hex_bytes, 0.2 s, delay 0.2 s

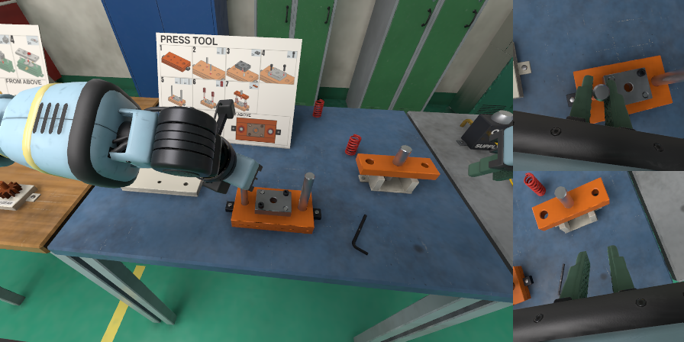R 368 257 250, 14 84 52, 97 0 -26, 24. L -25 342 320, 29 81 51, 87 0 -49, 16. Base. Head 7 46. Camera 457, 0 72 70, 100 0 0

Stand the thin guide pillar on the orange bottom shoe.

800800800800800800C7D7EB7FF81C800800800FF4800800800800800
